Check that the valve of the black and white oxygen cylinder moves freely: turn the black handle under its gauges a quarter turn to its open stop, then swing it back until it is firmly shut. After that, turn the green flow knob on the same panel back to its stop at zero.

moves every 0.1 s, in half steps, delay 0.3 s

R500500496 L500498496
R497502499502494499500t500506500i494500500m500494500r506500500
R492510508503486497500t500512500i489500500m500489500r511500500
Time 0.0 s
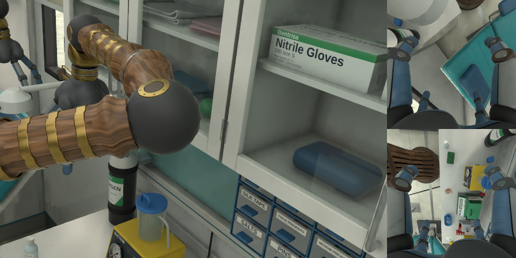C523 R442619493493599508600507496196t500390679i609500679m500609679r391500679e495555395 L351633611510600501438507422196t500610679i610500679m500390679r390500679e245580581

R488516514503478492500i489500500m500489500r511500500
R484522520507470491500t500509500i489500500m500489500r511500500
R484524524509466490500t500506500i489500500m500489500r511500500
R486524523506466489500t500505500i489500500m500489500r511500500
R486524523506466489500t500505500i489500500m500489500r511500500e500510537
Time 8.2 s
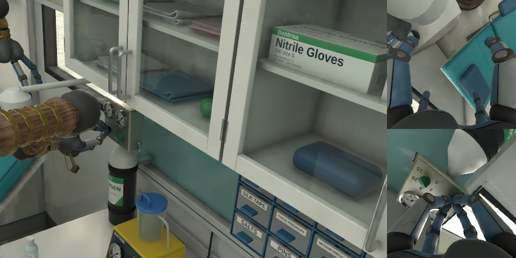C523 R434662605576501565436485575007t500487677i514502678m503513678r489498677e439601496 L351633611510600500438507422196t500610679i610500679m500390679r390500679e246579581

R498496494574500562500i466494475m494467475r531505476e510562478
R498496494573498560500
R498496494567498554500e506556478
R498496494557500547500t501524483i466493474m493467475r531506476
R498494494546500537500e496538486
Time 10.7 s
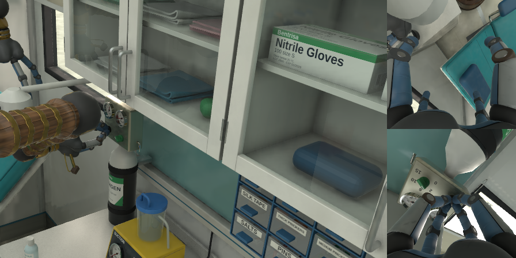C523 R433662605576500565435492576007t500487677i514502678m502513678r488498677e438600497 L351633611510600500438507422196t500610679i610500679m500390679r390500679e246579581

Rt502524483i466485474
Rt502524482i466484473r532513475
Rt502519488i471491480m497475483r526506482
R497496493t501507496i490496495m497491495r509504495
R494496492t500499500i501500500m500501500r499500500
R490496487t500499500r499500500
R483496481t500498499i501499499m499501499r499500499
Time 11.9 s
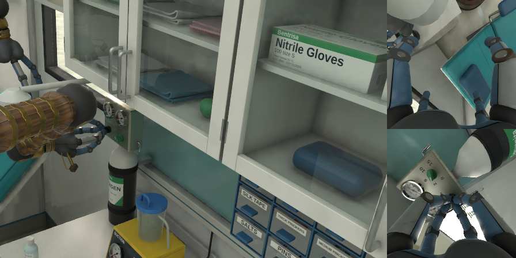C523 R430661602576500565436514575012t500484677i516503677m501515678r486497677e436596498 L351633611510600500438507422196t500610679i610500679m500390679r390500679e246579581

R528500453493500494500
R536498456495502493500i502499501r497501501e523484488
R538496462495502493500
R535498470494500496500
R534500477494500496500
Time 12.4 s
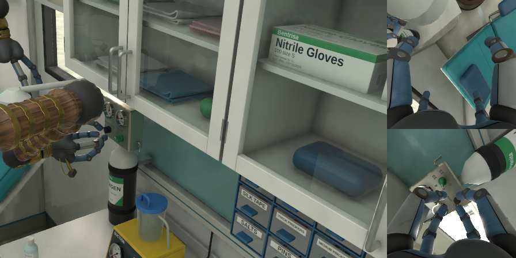C523 R433662591576500565436520574039t500471678i529501678m500529679r472499678e442593496 L351633611510600500438507422196t500610679i610500679m500390679r390500679e246580581

R521498489
R507498495
hold
hold
R507498501t500504500i495500500m500495500r505500500
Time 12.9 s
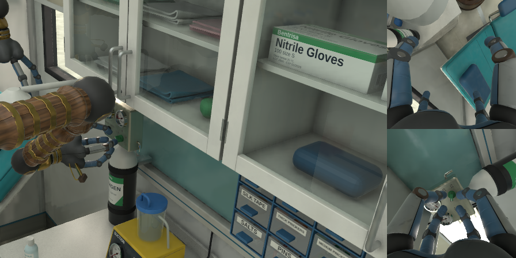C523 R442661584576500565437526573040t500470679i530500679m500529679r470500679e448589492 L351633611510600500438507422196t500610679i610500679m500390679r390500679e246580581

R515498509e508512494
R521498513t500504500i494500500e510522493
R521498513t500504500i494500500m500495500r505500500e510522493
R513496510t500504500i494500500m500495500r505500500
R508496503t500504500i494500499m500495500r505500500
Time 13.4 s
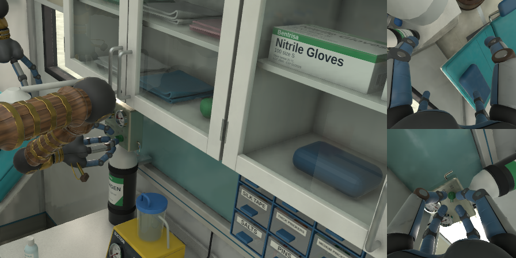C523 R443661586576500565437526573034t500473679i527500679m500527679r473500679e449590491 L351633611510600500438507422196t500610679i610500679m500390679r390500679e246580581

Rt500505500i494500499m500495500r505500500
Rt500504500i494500500m500495500r505500500
Rt500505500i500499500m500495500r505500500
Rt500505500m500499499r506500499
Rt500505500r506500500
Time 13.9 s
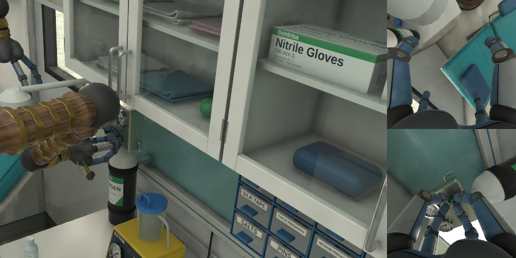C523 R447661589576500565437526573022t500479679i520501679m500520679r480500679e451592490 L351633611510600500438507422196t500610679i610500679m500390679r390500679e246580581

R500498496t500500499i497500499m499497499r502500499
Rt500508495i482500491m499482491r514501492
Rt500516489i471499482m499470482r524501482
R498498496499500498500t500518488i470499480m499469479r527501480
R498498494488500488500t500520487i471497479m498469478r529502478e492504506
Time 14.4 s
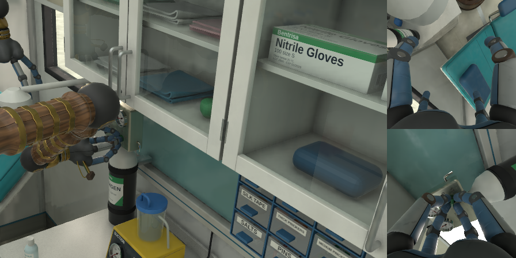C523 R447661589576500565437526573016t500485679i520501680m501519679r485499680e451592490 L351633611510600500438507422196t500610679i610500679m500390679r390500679e246580581

R498498494473500477500t500521486i468497477m497467476r531504477e498506501
R498498494455500461500t500522485i467496476m497466475r533504475
R497498493440500447500i467495476
R498498494434500443500i468494476r533505475e452458529
R498498494433502444500
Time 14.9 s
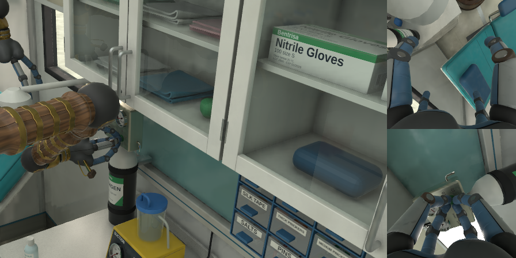C523 R447661589576500565440539570007t500487677i514503677m502514677r488497677e451592490 L351633611510600500438507422196t500610679i610500679m500390679r390500679e246580581

R497496493439502448500e479484511
R497498493448500455500e506512498
R499498492459500465500i468492476m497467475r532507475e509518496
R499498492472500475500e507516497
R497498493485500485500e506516498
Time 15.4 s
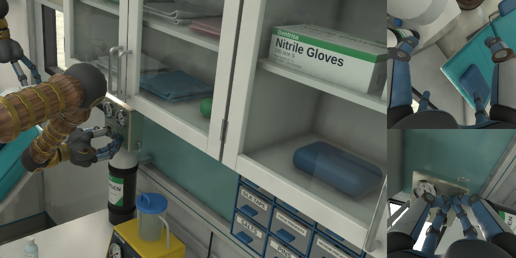C523 R447661589576500565476593528007t500487677i514503677m502513677r488497677e443582495 L351633612510600500438507422196t500610679i610500679m500390679r390500679e246580581

Re502510499
Ri468489477r533510475
hold
Rt500517489i475496484m499475483r526504482
Rt500506497i491497495m499491495r510503495
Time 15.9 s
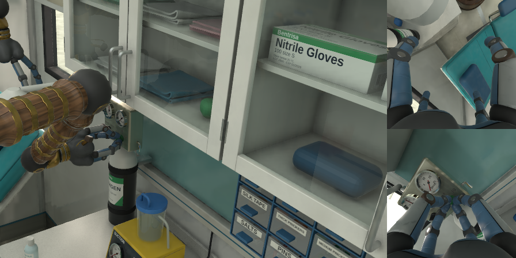C523 R447661589576500565495600505006t500487677i513504677m500513677r488496677e445585494 L351633611510600500438507422196t500610679i610500679m500390679r390500679e246580581

R494498492t500499500i501500500m500501500r499500500e506516498
R490498487t500499500e510522493
R483498481498500501500t500498499i501499499m500501499r499500499e513524495
R467502473497498503500t500498499i502499499m500501499r499501499e522530486
R455504467496494506500t500494500i506499500m500507500r493501500e521524487
R435520460489486511500t500488501i513498501m500513501r487502501e512508493
R419522458486478517500t500482502i518497502m500518502r481503502
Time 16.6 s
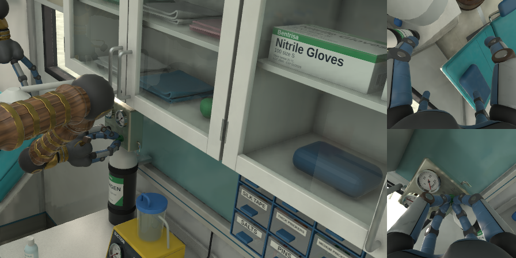C523 R445662587576501565495600505011t500485677i515504677m500515677r485496678e448588492 L351633611510600500438506422196t500610679i610500679m500390679r390500679e246580581

R415528458484476520500t500480502i521497502m500520502r479503502
R421528462484478520500t500485501i516498501m500516501r483502501
R439524474486480517500
R460518487488484514500i505500500m500505500
R480510493
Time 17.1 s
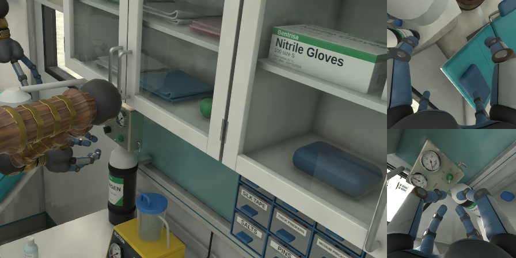C523 R426667578565517574483598492046t500466678i532501678m500532679r468499679e453589489 L351633611510600500438507422196t500610679i610500679m500390679r390500679e246580581

Rt500499500
R498498496m500501500
hold
hold
hold
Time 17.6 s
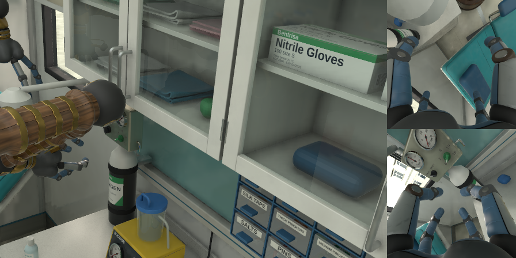C523 R416672575554529579475595482064t500458679i542500679m500542679r458500679e455589487 L351633611510600500438507422196t500610679i610500679m500390679r390500679e246580581

hold
hold
hold
hold
hold
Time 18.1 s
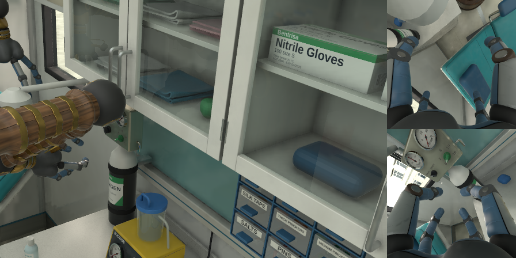C523 R416672574554529579475595482065t500458679i542500679m500542679r458500679e455589487 L351633611510600500438507422196t500610679i610500679m500390679r390500679e246580581

hold
hold
hold
hold
hold
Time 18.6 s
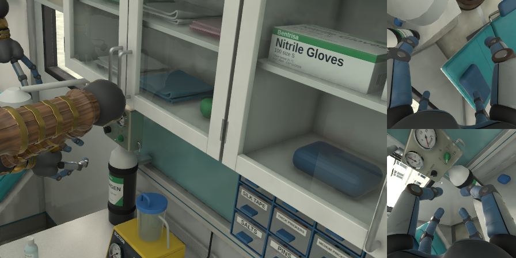C523 R416672575554529579475595482065t500458679i542500679m500542679r458500679e455589487 L351633611510600500438507422196t500610679i610500679m500390679r390500679e246580581

done
